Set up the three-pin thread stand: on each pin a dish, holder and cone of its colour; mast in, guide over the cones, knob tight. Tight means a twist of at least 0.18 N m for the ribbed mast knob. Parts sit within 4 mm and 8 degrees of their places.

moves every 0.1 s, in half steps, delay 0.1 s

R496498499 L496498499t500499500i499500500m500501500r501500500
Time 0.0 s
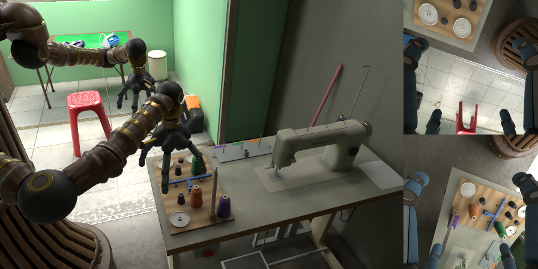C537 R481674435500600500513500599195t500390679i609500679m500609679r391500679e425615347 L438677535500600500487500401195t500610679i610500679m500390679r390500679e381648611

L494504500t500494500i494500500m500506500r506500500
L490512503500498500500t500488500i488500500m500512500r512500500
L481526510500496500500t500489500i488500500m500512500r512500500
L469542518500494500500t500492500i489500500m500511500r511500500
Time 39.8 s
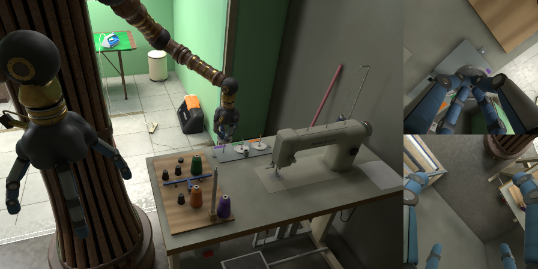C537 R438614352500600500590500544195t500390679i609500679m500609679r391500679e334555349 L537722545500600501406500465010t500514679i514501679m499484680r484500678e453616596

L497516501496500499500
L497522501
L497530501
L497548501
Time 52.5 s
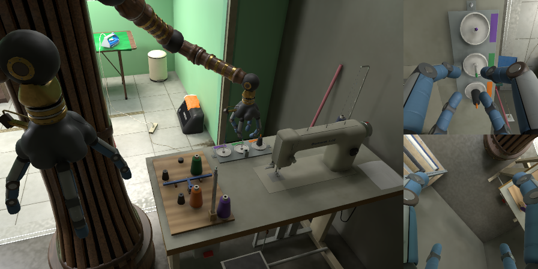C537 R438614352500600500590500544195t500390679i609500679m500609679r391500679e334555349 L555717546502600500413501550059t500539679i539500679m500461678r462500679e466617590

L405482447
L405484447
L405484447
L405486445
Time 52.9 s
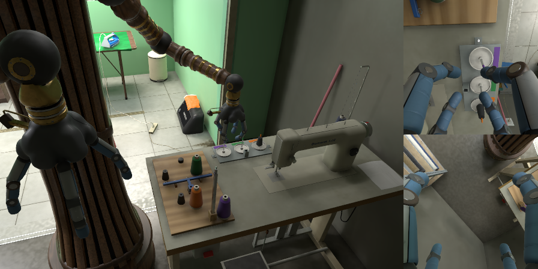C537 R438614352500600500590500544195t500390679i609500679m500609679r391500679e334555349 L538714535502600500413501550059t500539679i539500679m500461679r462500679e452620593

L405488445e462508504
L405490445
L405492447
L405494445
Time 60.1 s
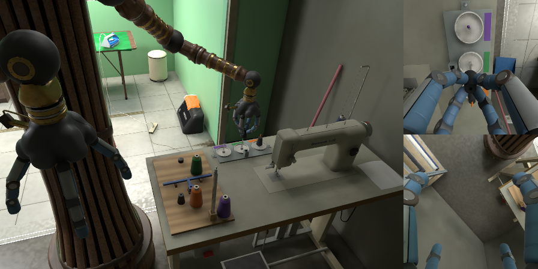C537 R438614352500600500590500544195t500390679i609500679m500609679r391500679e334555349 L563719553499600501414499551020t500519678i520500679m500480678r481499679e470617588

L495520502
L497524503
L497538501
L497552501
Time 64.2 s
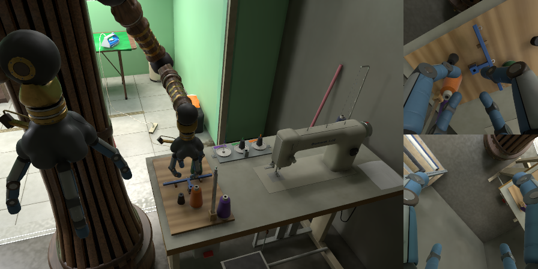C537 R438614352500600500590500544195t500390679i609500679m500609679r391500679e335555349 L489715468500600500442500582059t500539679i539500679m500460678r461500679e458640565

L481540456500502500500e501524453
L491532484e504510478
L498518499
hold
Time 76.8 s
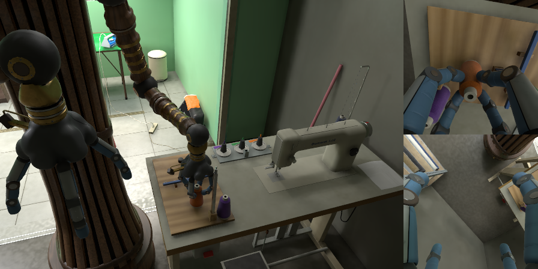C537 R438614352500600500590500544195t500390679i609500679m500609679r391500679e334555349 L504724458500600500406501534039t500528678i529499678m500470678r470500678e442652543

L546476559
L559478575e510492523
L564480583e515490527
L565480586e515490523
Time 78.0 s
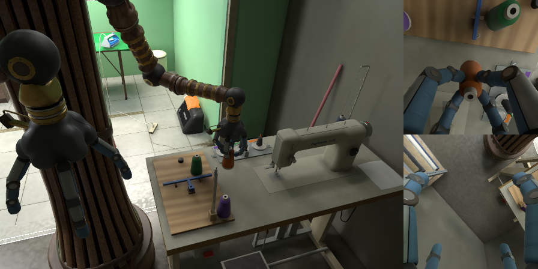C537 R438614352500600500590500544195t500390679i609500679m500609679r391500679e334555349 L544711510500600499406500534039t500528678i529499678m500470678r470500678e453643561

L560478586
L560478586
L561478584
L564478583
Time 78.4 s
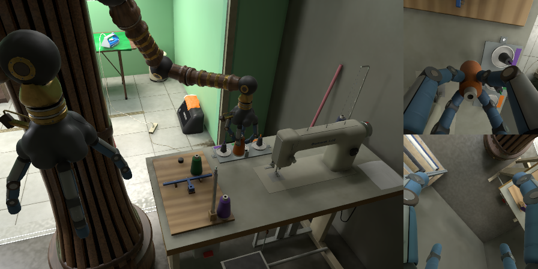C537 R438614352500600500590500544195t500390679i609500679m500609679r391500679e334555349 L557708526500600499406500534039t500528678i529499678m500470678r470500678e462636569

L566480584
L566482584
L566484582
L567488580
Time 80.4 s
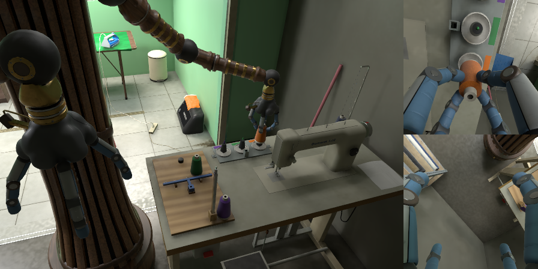C537 R438614352500600500590500544195t500390679i609500679m500609679r391500679e334555349 L587722561500600500406500534039t500528678i529500678m500470678r470500678e487622568

L497528503
L496514500
hold
hold
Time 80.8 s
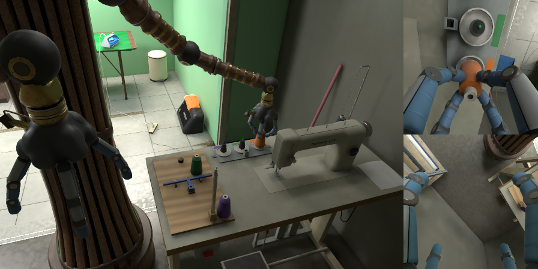C537 R438614352500600500590500544195t500390679i609500679m500609679r391500679e334555349 L588728561501600500406501534039t500528678i529500678m500470678r470500678e488622567

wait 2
Lt500493497i490500496m500511495r510499496
Lt500499500i499500500m500501500r501500500
L497498501t500501500i501500500m500499500r499500500
L497494501t500502500i501500500m500499500r498500500
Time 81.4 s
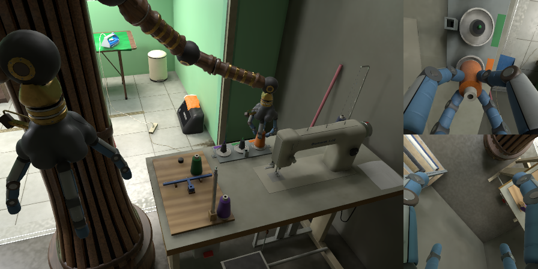C537 R438614352500600500590500544195t500390679i609500679m500609679r391500679e334555349 L588728561501600500406501534042t500530679i531500679m500468679r469500679e488622567

L496484500t500502499i502500499m500498499
L494468500t500502499i502500499m500498499r498500499
L487450495t500508500i509500500m500492500r492500500
L473442487t500514501i514500501m500486501r486500501
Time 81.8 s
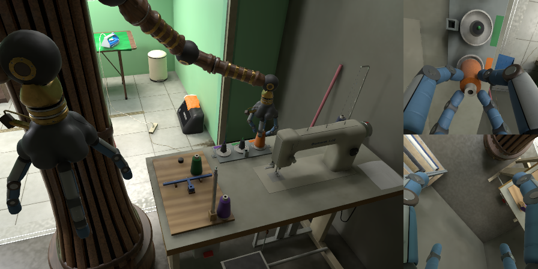C537 R438614352500600500590500544195t500390679i609500679m500609679r391500679e334555349 L587722561501600500406501534049t500534678i534500678m500465678r466500678e485622570

L443450469t500514501i514500501m500487501r487500501
L420462453e429540511
L408476444e421548499
L403486440e424546491
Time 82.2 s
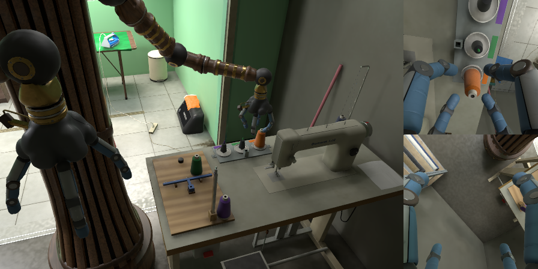C537 R438614352500600500590500544195t500390679i609500679m500609679r391500679e334555349 L572713552502600500406502534075t500547679i547500679m500453679r453500679e469630574

L404496438e426544486
L404500438e428540480
L402502438e428538476
L402502438
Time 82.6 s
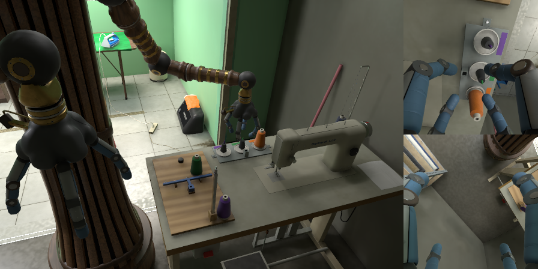C537 R438614352500600500590500544195t500390679i609500679m500609679r391500679e334555349 L552713538502600500406502534076t500548679i548500679m500452679r453500679e450639570

L404502438
L403502440
L401500439
L401498439
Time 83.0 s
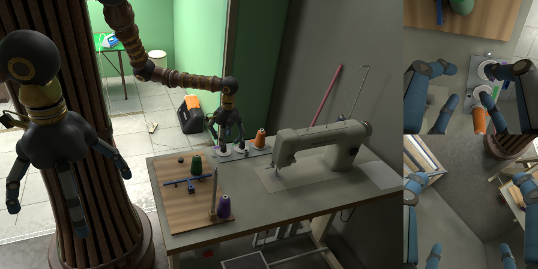C537 R438614352500600500590500544195t500390679i609500679m500609679r391500679e334555349 L531713525502600500406502534076t500548679i548500679m500452679r453500679e434644566

L403498440e456498508
L403498440e462492515
L406496443e467492513
L415494449
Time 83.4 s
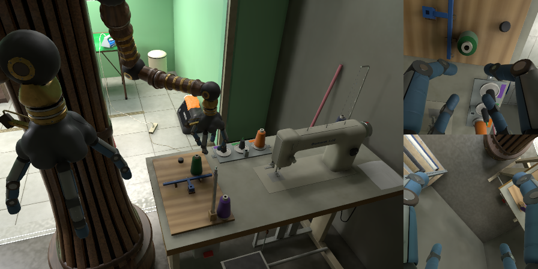C537 R438614352500600500590500544195t500390679i609500679m500609679r391500679e335555349 L511712512502600500406502534076t500548679i548500679m500452679r453500679e423642570

L437496462
L459498477
L478500491499500504500
hold
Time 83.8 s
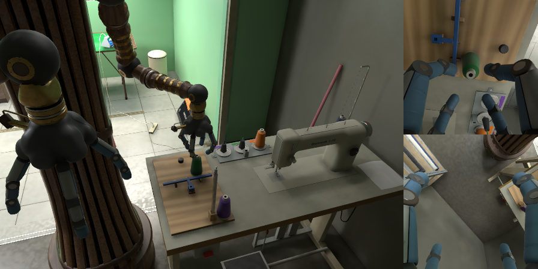C537 R438614352500600500590500544195t500390679i609500679m500609679r391500679e335555349 L502712506501600500406501534076t500548679i548500679m500452679r453500679e420642571

L497500501
hold
L497500501t500497500i497500500m500503500r504500500
L497510501t500494500i494500500m500505500r506500500
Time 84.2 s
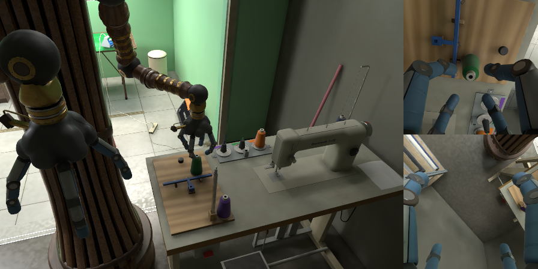C537 R438614352500600500590500544195t500390679i609500679m500609679r391500679e335555349 L502712506500600500406501534073t500546679i546500679m500453679r455500679e420642571

L497522501m500505500r506500500
L497542501t500494500i494500500m500505500r506500500
L498556499500502500500t500495500i494500500m500505500r506500500
L497550501t500495500i494500500m500505500r506500500
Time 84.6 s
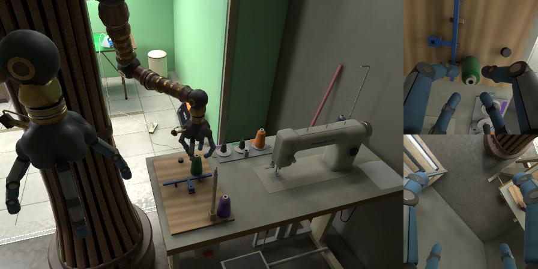C537 R438614352500600500590500544195t500390679i609500679m500609679r391500679e335555349 L502722505500600500406500535059t500538679i539500679m500460679r462500679e420642570

L497536501500500500500t500495500i494500500m500506500r506500500
L497524501t500495500i494500500m500506500r506500500
L497514501t500495500i494500500m500506500r506500500e507500498
L497506501t500495500i494500500m500506500r506500500
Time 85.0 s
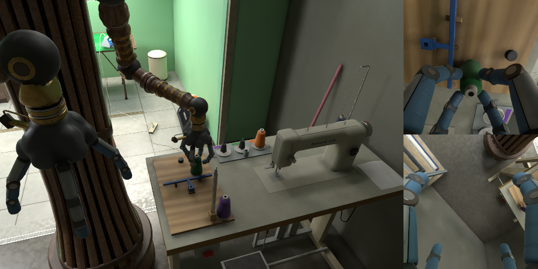C537 R438614352500600500590500544195t500390679i609500679m500609679r391500679e335555349 L502727506500600500406500534046t500532679i532500679m500466679r469500680e420643569

Lt500495500i494500500m500506500r506500500
Lt500500499i499500499m500506499r501500499
Lt500496498i494501497m500505498r507501497
Lt500491496i486501493m500512494r515501493
Lt500485494i479500490m500518491r522500490
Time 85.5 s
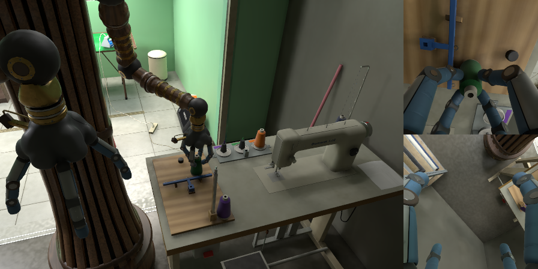C537 R438614352500600500590500544195t500390679i609500679m500609679r391500679e335555349 L502727505500600500406500534041t500531679i531500679m500470679r470500679e420643569

Lt500485493i477500489m500520490r523500489
hold
Lr522501489
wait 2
L499488502
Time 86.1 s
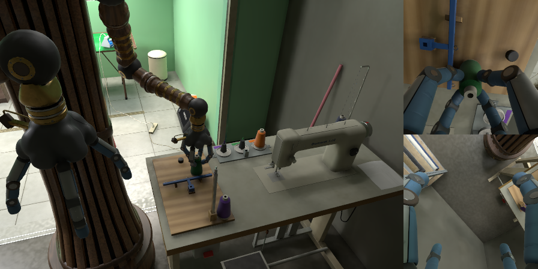C537 R438614352500600500590500544195t500390679i609500679m500609679r391500679e335555349 L502727505500600500406500534040t500530679i531500679m500470679r471499679e420643569

L502478505
L521472517
L544468530
L565464543
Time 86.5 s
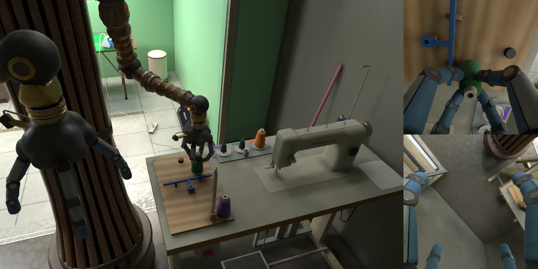C537 R438614352500600500590500544195t500390679i609500679m500609679r391500679e335555349 L506723508500600500406500534040t500530679i531500679m500470679r471499679e422643569

L581464551e543510483
L587464558e551508486
L586462560e553506486
L585460564e558502491
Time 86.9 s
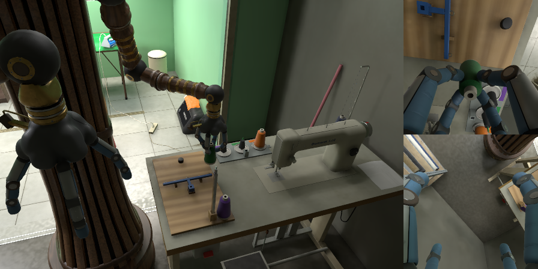C537 R438614352500600500590500544195t500390679i609500679m500609679r391500679e334555349 L523715519499600499406499535040t500530679i531500679m500470679r471499679e432645566

L582462565e562494501
L582464565m499520490r522502489e567484511
L583466567
L581468573
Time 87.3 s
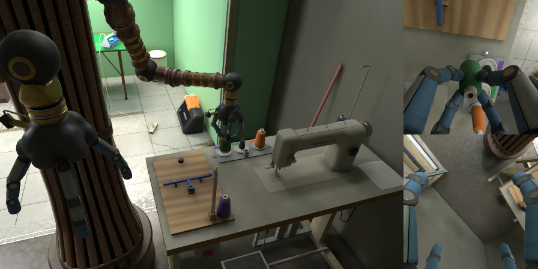C537 R438614352500600500590500544195t500390679i609500679m500609679r391500679e334555349 L542708533499600499406499535040t500530679i530500679m500470679r471500679e446641568

L578474576
L572484574
L560494567
L537504547
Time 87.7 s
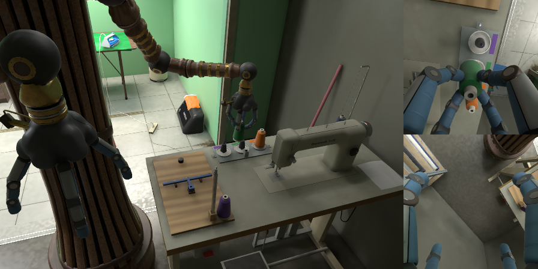C537 R438614352500600500590500544195t500390679i609500679m500609679r391500679e334555349 L560704550499600499406499535040t500530679i530499679m500470679r471500679e459633575

L516512526
L503508510
hold
hold
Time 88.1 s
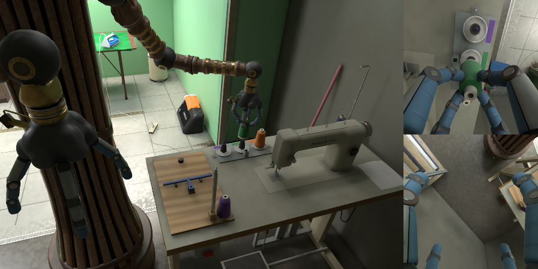C537 R438614352500600500590500544195t500390679i609500679m500609679r391500679e334555349 L563706553500600500406500535040t500530679i530499679m500470679r471500679e461632576

hold
L497506503
L497516503
L497532501
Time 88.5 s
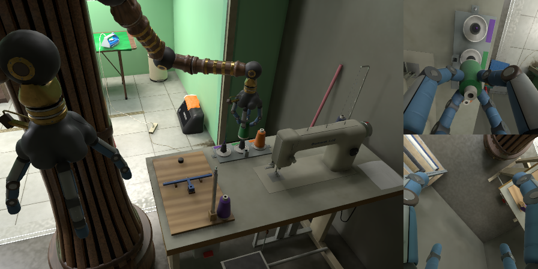C537 R438614352500600500590500544195t500390679i609500679m500609679r391500679e334555349 L563707554500600500406500534040t500530679i530499679m500470679r471500679e460633575

L497546501
L496558500
L496562500
L497556501
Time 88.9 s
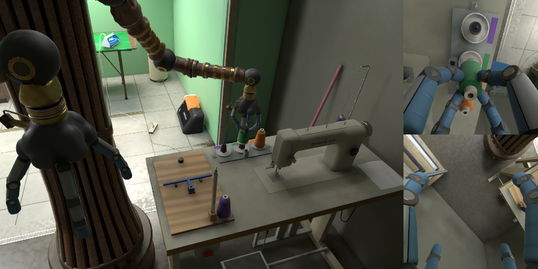C537 R438614352500600500590500544195t500390679i609500679m500609679r391500679e334555349 L563718554500600500406500534040t500530679i530499679m500470679r471500679e461634572

L497544501
L497528501
L497514501
L497504501
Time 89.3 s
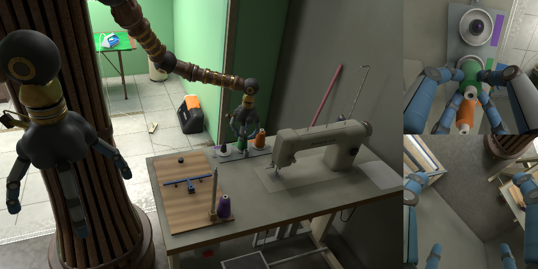C537 R438614352500600500590500544195t500390679i609500679m500609679r391500679e334555349 L563728554500600500406500534040t500530679i530499679m500470679r471500679e462635571

hold
hold
hold
Lt500489495i483501493m500515493r517502492
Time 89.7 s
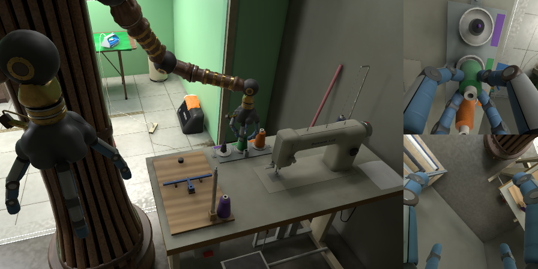C537 R438614352500600500590500544195t500390679i609500679m500609679r391500679e334555349 L563728554500600500406500535040t500530679i530499679m500470679r471500679e462635570

L497498501t500496499i494500498m500505498r506501498
Lt500501500i501500500m500499500r499500500
L497494501t500501500m500499500r499500500
L496482500t500502500i501500500m500499500r498500500e501502496
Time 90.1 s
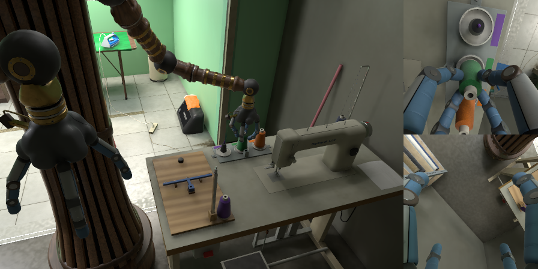C537 R438614352500600500590500544195t500390679i609500679m500609679r391500679e334555349 L563727554500600500406500535044t500532679i532499679m500468679r469500680e462635571

L496466499t500502499i502500499m500498499r498500499e498500499
L489448489t500505499i505500499m500495499r493500499e493498506
L480436475499500502500t500510500i510500500m500489500r489500500e491500507
L469438447499498504500t500514500i514500500m500486500r485500500
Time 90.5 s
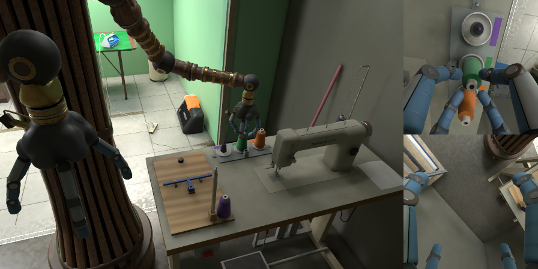C537 R438614352500600500590500544195t500390679i609500679m500609679r391500679e334555349 L561717551500600500406500535055t500538679i537499679m500463678r463500679e459636572

L463450421500496504500t500510500r489500500
L462466401500494506500
L465480392499494508500
L470488391498492510500
